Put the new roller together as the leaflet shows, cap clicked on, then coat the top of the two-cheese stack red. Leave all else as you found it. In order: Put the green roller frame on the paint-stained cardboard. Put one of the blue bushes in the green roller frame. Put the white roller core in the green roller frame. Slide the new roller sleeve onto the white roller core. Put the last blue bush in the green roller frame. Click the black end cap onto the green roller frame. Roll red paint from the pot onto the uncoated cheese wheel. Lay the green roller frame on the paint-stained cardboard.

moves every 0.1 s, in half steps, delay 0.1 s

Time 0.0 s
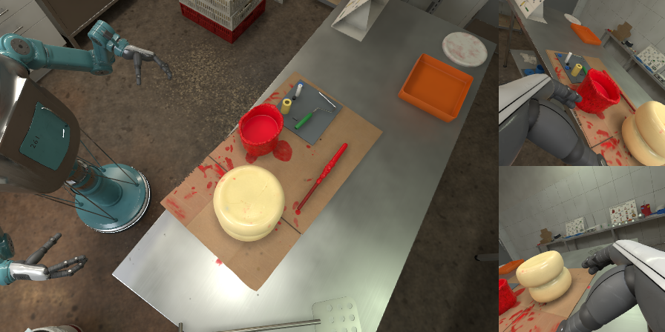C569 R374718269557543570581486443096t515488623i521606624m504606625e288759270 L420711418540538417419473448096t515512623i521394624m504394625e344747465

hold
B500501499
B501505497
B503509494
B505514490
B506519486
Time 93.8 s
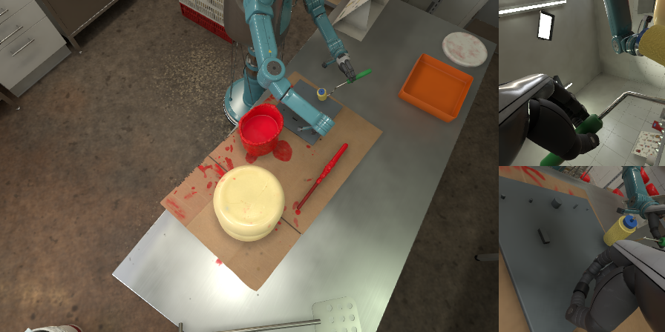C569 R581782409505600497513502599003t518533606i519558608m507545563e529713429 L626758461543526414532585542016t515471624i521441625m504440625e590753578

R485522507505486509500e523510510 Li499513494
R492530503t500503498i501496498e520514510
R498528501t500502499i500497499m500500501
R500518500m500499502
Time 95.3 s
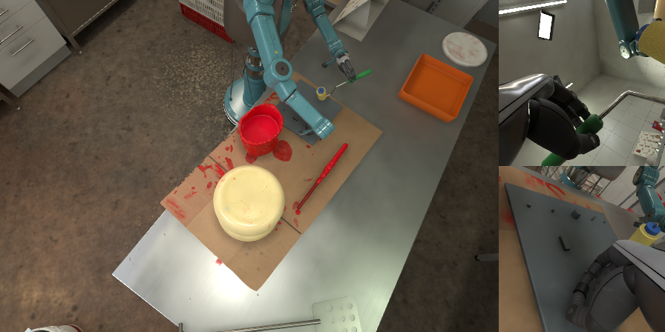C569 R578788411500600500504500600003t518533607i518558608m507544566e534716431 L626758461543526414531585542016t516471624i522441625m504440625e590753578

Rt500499500i500501500
Rt500498500i500502500
Rt500497501i500503500
Rt500497500i500503500
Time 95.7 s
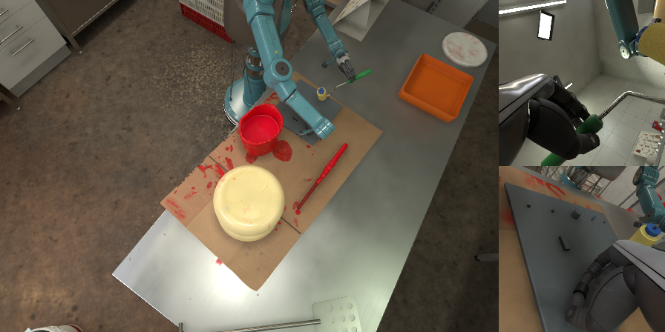C569 R578788411500600500504500600006t518531607i518560608m507544566e534716431 L626758461543526414531585542016t515471624i521441625m504440625e590753579

Rt499493500i499509500m500499503
Rt499494500i499508499m500499505
Rt499496500m500500506
Rt500499499m500500505
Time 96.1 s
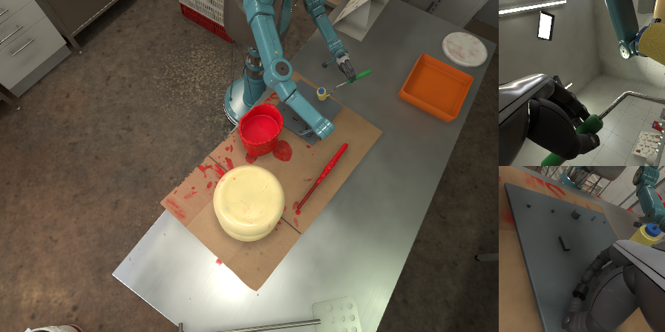C569 R578788411500600500504500600017t517524607i517569608m507543571e534716431 L626758461543526414532585542016t516471624i521441625m504440625e590753579

hold
hold
R500488500
R500466500
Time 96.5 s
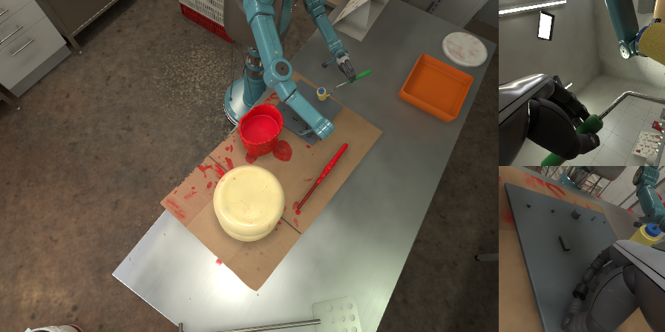C569 R578787411500600500504500600017t517524606i517569607m507543574e534716430 L626758461543526414532585542016t516471624i521441625m504440625e590753579

R500456500497508500500
R500466500493524501500
R500482500486540498500
R498494501479552499500
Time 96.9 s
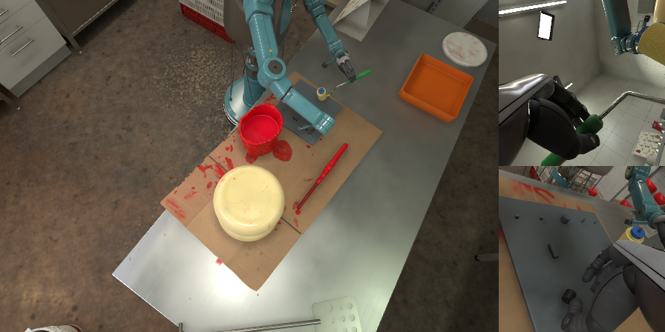C569 R579781411499600494519506598017t517524606i517569607m507543574e524711427 L626758461543526414532585542016t516471624i521441625m504440625e590753579

R498498501474556495500
R500498503471558492500
R500500503469556489500
R498500504469556486500
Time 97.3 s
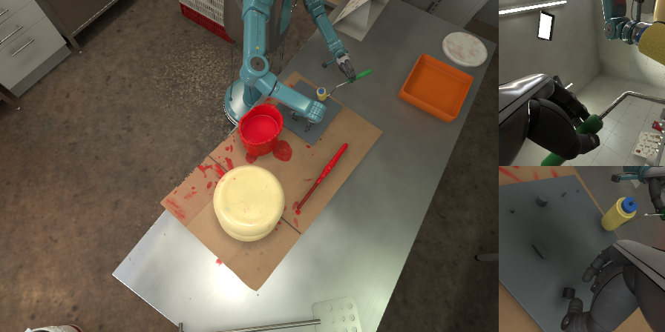C569 R578780410497596473557524579017t517524606i517569607m507543574e507705426 L626758461543526414532585542016t516471624i521441625m504440625e590753579

R499500506469554483500
R499500506470552481500
R499500506470550478500
R501500504472546477500
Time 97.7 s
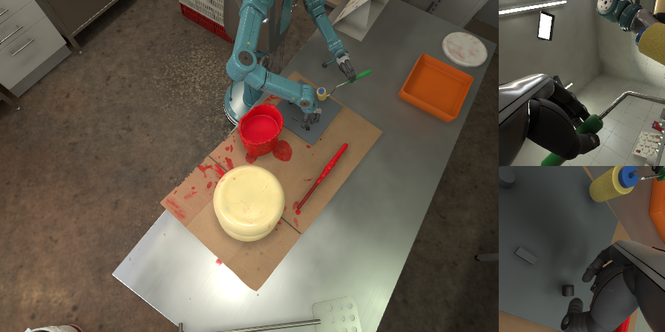C569 R578780410495588454585528545017t517524606i517569607m507543574e497700427 L626758461543526414532585542016t516471624i521441625m504440625e590753579

R501500504472544477500
R501500504471544472500
R500500503469542471500
R501498502471538469500
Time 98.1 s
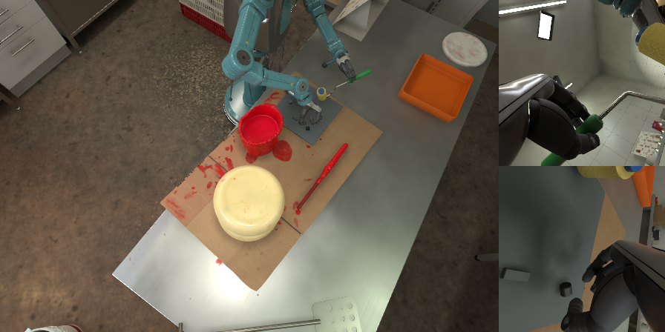C569 R578780411494578438598517512017t517524606i517569607m507543574e496700427 L626758461543526414532585542016t516471624i521441625m504440625e590753579

R503498500472532471500
R503498500480524478500
R501498502486516485500
R500500500492508493500
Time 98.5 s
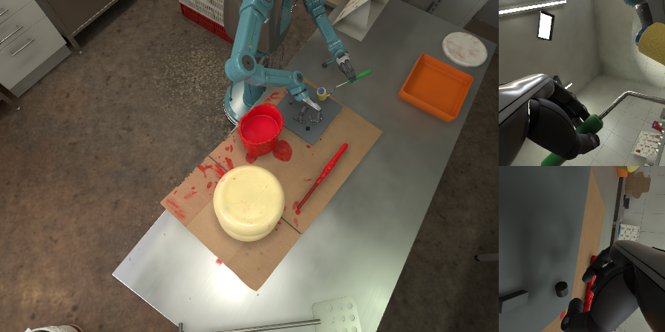C569 R578779411493569428600501492017t517524606i517569607m507543574e499705427 L626758461543526414532585542016t516471624i521441625m504440625e590753579

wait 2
R500500500500500500500
hold
R500506497500502500500
R501520489500504500500
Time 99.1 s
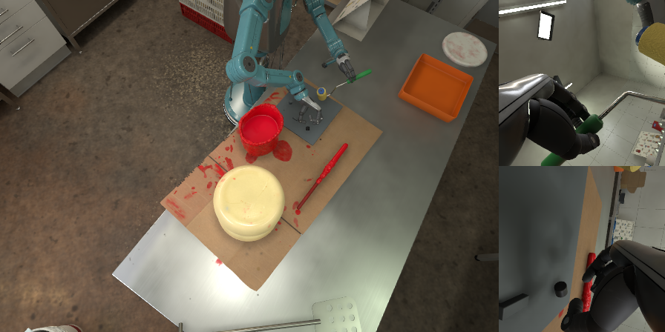C569 R578779411493568427600500491017t517524606i517569607m507543574e500706427 L626758461543526414532585542016t516471624i521441625m504440625e590753579

R502528486500504500500
R500530490
R501526494
R500522497e514506499
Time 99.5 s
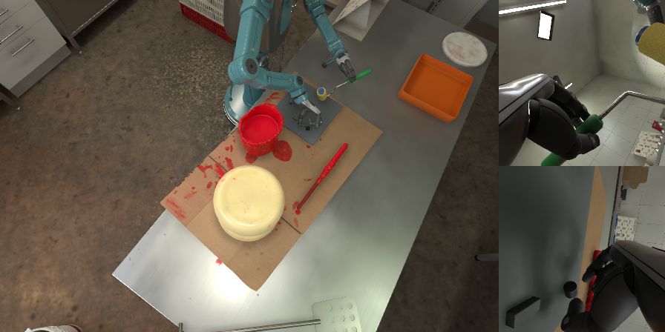C569 R578785408492568427599500489017t517524606i517569607m507543574e502709427 L626758461543526414532585542016t516471624i521441625m504440625e590753579

R499516498
R500506497
hold
Lt500479493i500514494m500506498
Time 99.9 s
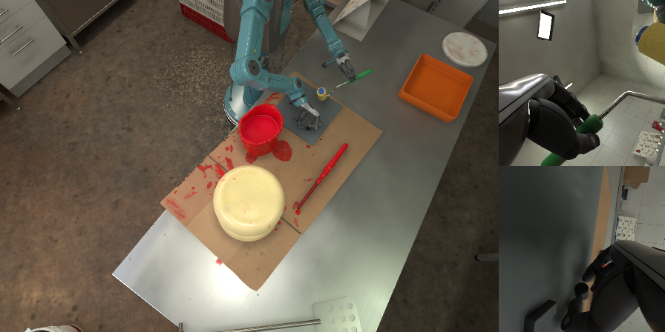C569 R578787408492568427599500489017t517524606i517569607m507543574e503709427 L626758461543526414532585542016t516471624i521441625m504440625e590753579

hold
Rt500502500i500498500
Rt500505500i500495500
hold
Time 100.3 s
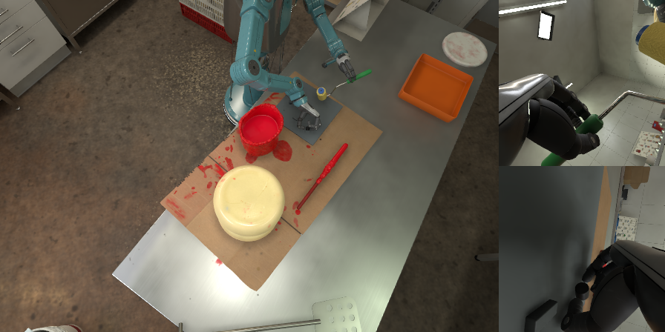C569 R578787408492568427599500489015t517525606i517568607m507543574e503709427 L626758461543526414531585542016t516471624i522441625m504440625e590753579

Ri500495500
Rt500502500i500495500
Ri500495500
Rt500502500i500495500
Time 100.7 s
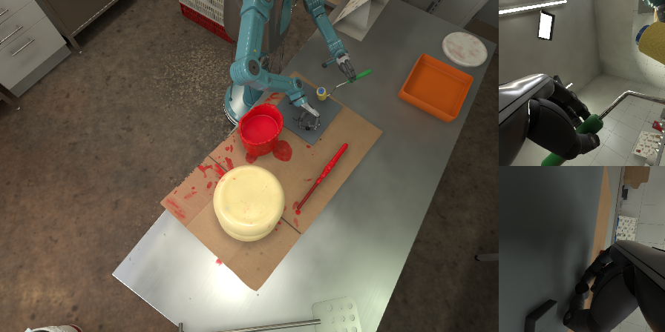C569 R578787408492568427599500489008t517530606i518562608m507543574e503709427 L626758461543526414531585542016t516471624i522441625m504440625e590753579

Rt500503500i500498500
Rt500500499i500499499
Rt501502498i501497498m500500498
Rt501504498i501495497m500500497
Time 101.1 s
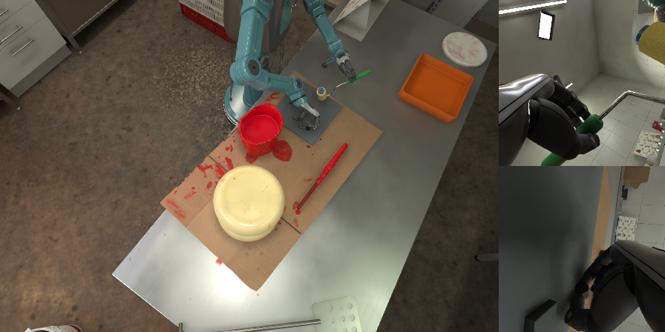C569 R578787408492568427599500489006t517530606i518560608m507543574e503709427 L626758461543526414531585542016t516471624i522441625m504440625e590753579

Rt500502499i500497498m500500497
Rt499500500i500498499m500500497e492510503
R500500500500502500500m500500497e486518505
Rm500500497e486516505
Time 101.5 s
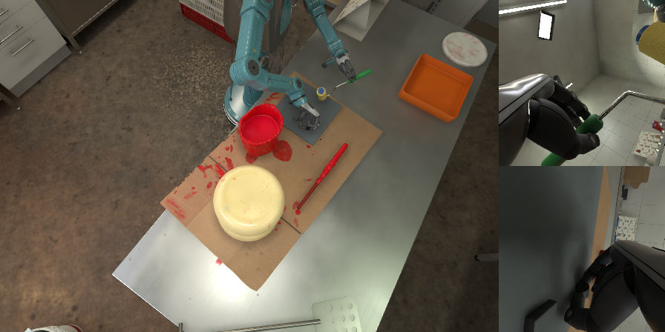C569 R578787408492568428599500489005t518531606i518560607m507543570e502711428 L626758461543526414531585542016t516471624i522441625m504440625e590753579

Rm500501498e489514506
Re488516507
Rt500502499i500497499e488518507
Re486520508
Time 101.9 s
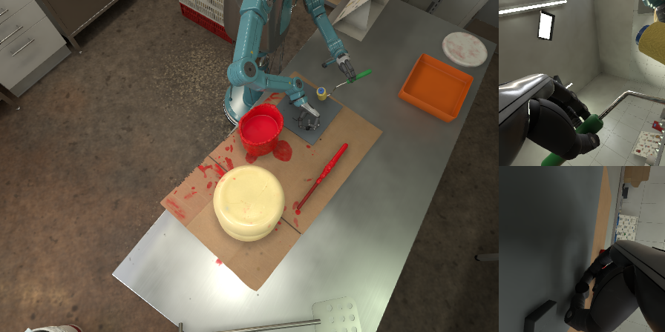C569 R578787408491568428599500488006t517531606i518560607m507544567e499714429 L626758461543526414531585542016t516471624i522441625m504440625e590753578

R500500500e486518508 L500500500
Re485520509
Re483522511
Re483526514
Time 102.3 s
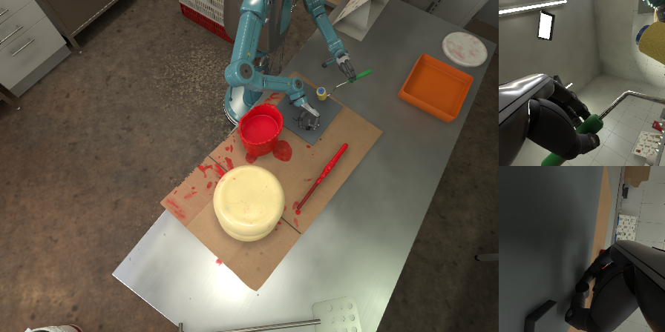C569 R578787408491568428599500488005t517532606i518560608m507544567e496718431 L626758461543526414531585542016t516471624i522441625m504440625e590753579

Re482530516
Re478536520
Re476540524
Re477544528
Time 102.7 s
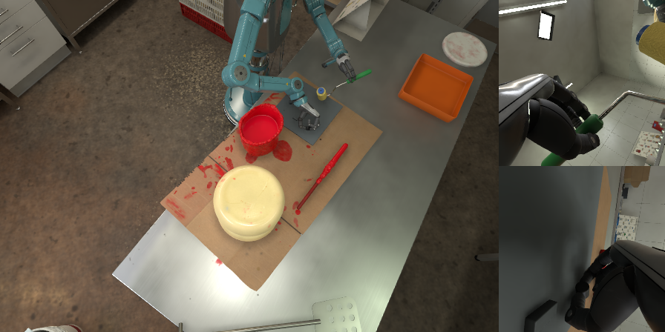C569 R578787408491568428599500488005t517532606i518560608m507544567e492725435 L626758461543526414531585542016t516471624i522441625m504440625e590753579

R499488498e482524519
R499470498
R501456504505502496500 Lt501478493i498513495
R501452512513506490500
